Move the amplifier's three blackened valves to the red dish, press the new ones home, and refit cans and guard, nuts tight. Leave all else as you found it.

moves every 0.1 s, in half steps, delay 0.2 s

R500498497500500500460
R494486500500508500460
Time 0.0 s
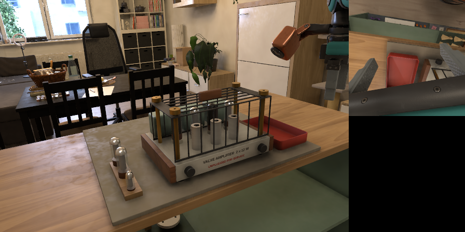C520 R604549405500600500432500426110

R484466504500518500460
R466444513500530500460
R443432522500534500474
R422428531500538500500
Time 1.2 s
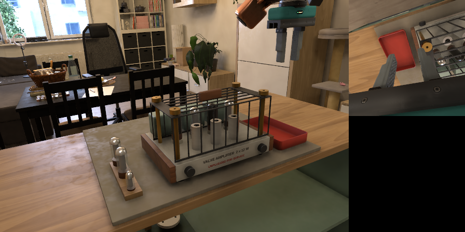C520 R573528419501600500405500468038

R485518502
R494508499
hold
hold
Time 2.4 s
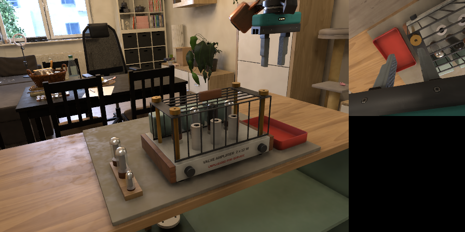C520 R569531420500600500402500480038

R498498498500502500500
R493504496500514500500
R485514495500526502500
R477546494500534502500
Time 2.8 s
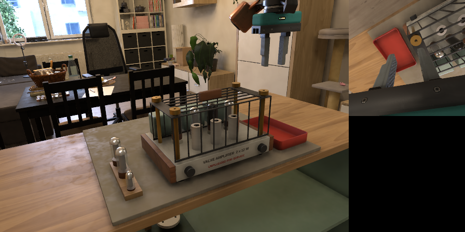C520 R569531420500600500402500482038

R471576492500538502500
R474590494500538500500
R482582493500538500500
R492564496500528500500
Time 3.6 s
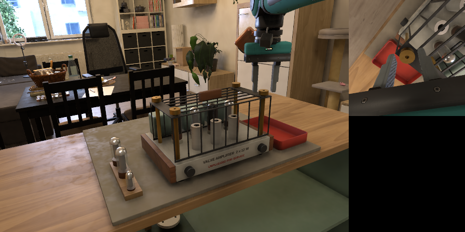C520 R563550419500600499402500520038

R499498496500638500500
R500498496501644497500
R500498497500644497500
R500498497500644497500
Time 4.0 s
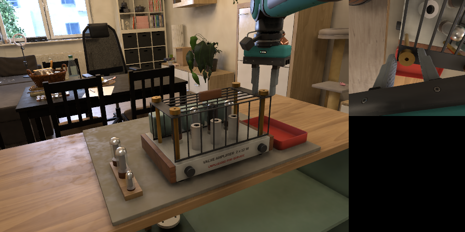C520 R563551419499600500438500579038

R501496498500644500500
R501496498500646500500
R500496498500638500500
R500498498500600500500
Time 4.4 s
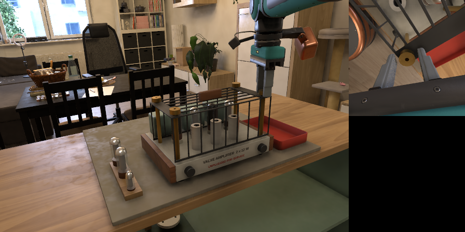C520 R564551419500600500513500599038

R499498498500556500500
R501498497500522500500
hold
hold
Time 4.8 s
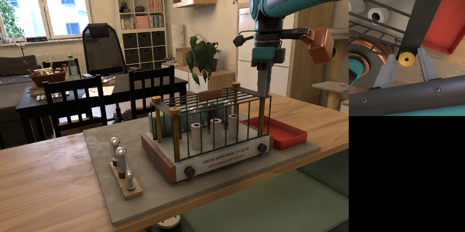C520 R563551420500600501554500584038

hold
R499496496500500500474
hold
hold
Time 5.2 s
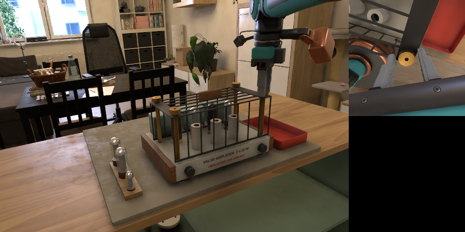C520 R564551419500600500555500584026

hold
R501496497500474500500
R501498497500430500500
R500498496500388500500
R498498496500364500500
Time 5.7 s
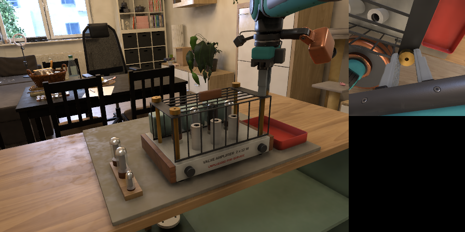C520 R564551419500600500550500587025

R499498496500354500500
R500498496500350500500
R498498496500350500500
R499498496500350500500
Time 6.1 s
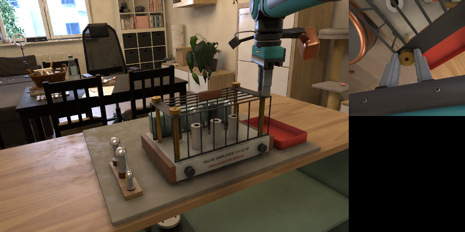C520 R564551420500600500480500598025

R499498497500350500500
R500498497500350500500
R499498496500350500500
R500498496500350500500
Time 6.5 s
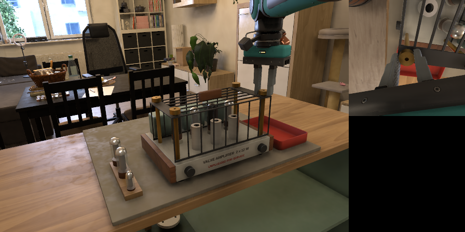C520 R564551420500600500414500551025

R499498496500350500500
R500498496500350500500
R501498496500350500500
R500498496500350500500
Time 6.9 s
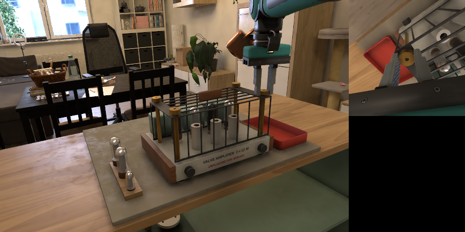C520 R563551420500600500404500471025

R501498496500350500500
R500498497500350500500
R500498496500350500500
R501498496500350500500
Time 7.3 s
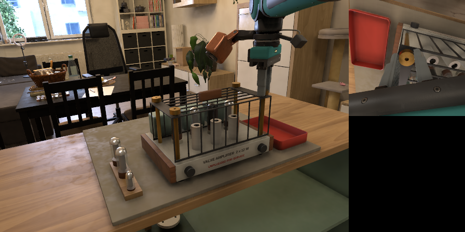C520 R563551420500600500457500410025

R499498496500350500500
R500498496500350500500
R501498496500350500500
R499498497500350500500
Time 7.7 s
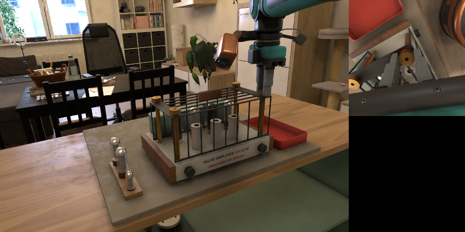C520 R563551419500600500537500407025

R500498497498374499500
R500498497499418498500
hold
hold
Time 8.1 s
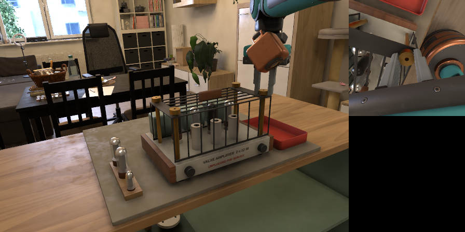C520 R563550419500600500592500460025

hold
hold
R499498498500546500510
R499498498500592500509
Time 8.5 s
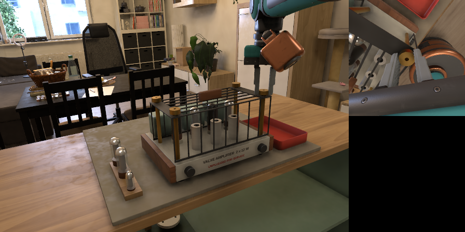C520 R563550419500600500595500470025

R501498497500632500500
R500496496502646499500
R502496496502650499500
R500496497500650500500
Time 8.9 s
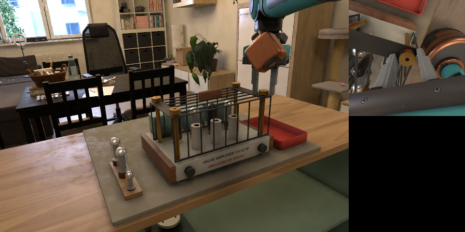C520 R563551420500600500571500429035

R499498497500650500500
R501498498502650501500
R500498496502652500500
R501496496502652500500
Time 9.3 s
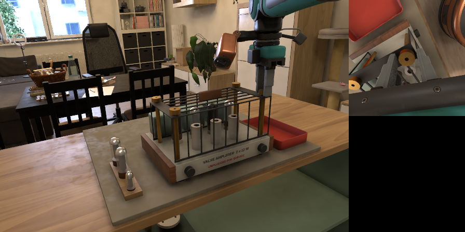C520 R563551420500600499495499400034

R500496496502652499500
R501496497500650500500
R500498497501650501500
R499498497502650501500
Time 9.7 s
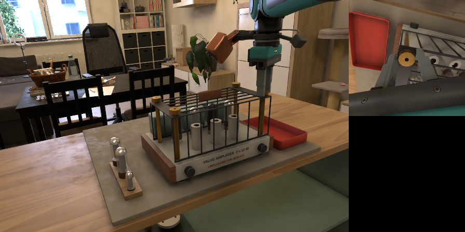C520 R564550419500600499422500437034

R499498497503652499500
R498496498500652498500
R500496498500652498500
R499498498499650498500
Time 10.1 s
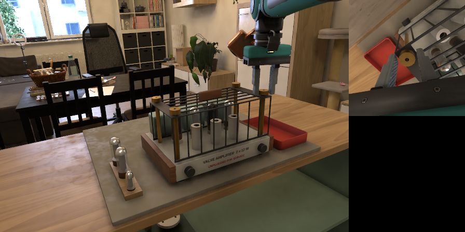C520 R563551419500600500401500515034

R501498497500650500500
R500498497500650500500
R500496497500652500500
R499496497499652497500
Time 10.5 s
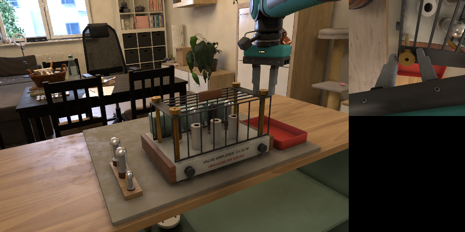C520 R563551419500600500445500583034

R501496496499650498500
R500498496500650498500
R500498498500650500500
R499498498500644500500
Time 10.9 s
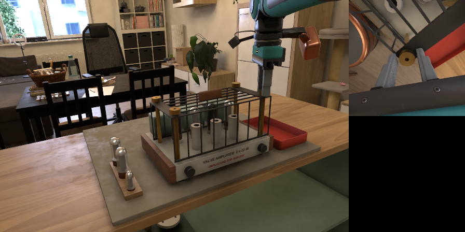C520 R563550419500600500525500597034

R499498498500604500500
R500498497500560500500
hold
hold
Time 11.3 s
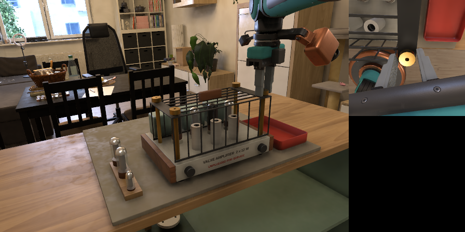C520 R563551419500600500583500556034

hold
hold
R499496497500452500478
R499496497500406500500
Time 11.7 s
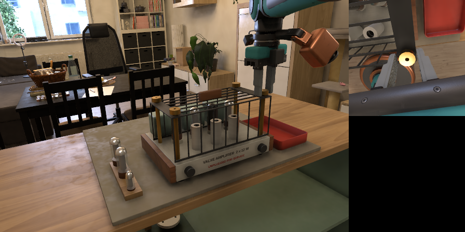C520 R563551419500600500586500551034

R499496497500368500500
R500496497500354500500
R500496497500350500500
R501496497500348500500
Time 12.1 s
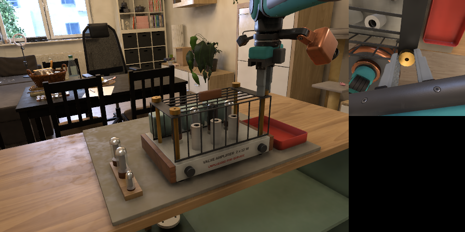C520 R564551419500600500552500585026

R499496496500348500500
R500496496500348500500
R499496496500350500500
R499496497500350500500
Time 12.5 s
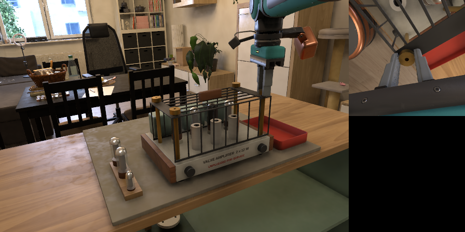C520 R564551420500600500472500596026

R499496497500350500500
R500496497500348500500
R501496497500348500500
R499496496500348500500
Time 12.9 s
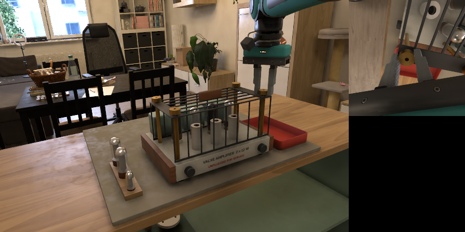C520 R563550420500600500410500544026

R499496496500348500500
R500496496500350500500
R499496496500350500500
R499496497500350500500
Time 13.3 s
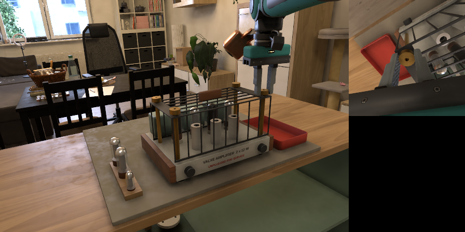C520 R563550420500600500407500462026

R500496497500348500500
R500496497500348500500
R501496497500348500500
R499496496500350500500
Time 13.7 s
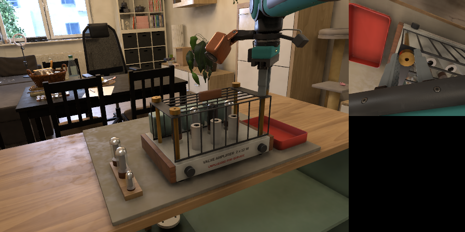C520 R563550420500600500466500406026

R500496496500350500500
R500496498500350500500
R499496497500348500500
R499496497500356500500
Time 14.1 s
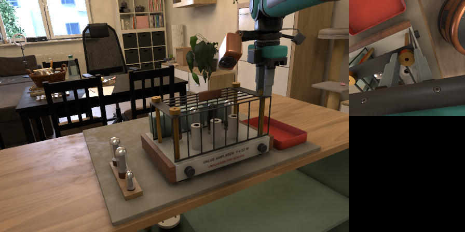C520 R563550419500600500547500412026

R500496497500394500500
hold
hold
hold
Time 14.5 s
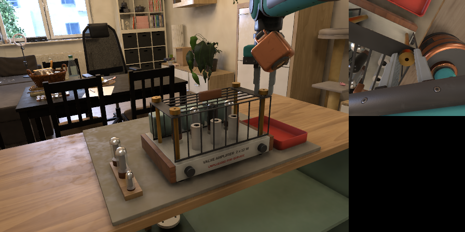C520 R563550419500600500594500465026

hold
hold
R499496498500546500510
R499496498500592500508
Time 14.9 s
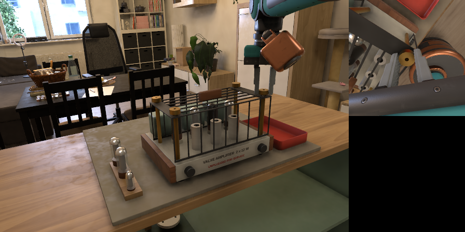C520 R563550419500600500595500470026

R499496498500632500500
R501498497500646500500
R500498497501650502500
R501498496502650501500
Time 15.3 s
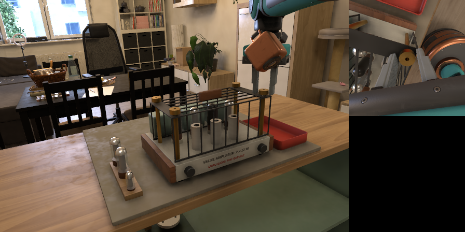C520 R563550420500600500571500429034

R500498496502650501500
R501498496500650500500
R500498498500652500500
R500496498502652500500
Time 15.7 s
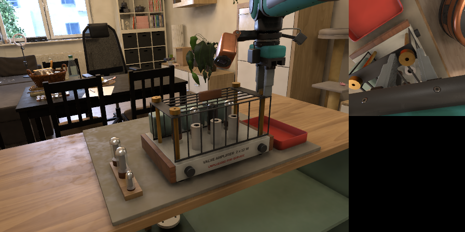C520 R563550419500600500495500400034

R499496498502652499500
R499496496502650499500
R500498497501650499500
R501498496501650498500
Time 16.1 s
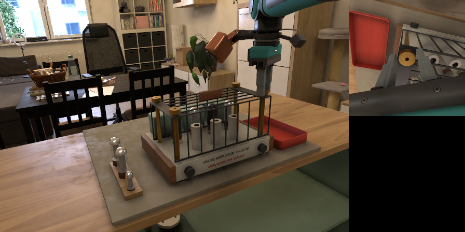C520 R563550420500600500423500437034

R500498496502652501500
R501496496502652500500
R500496498502652500500
R499496498499650498500
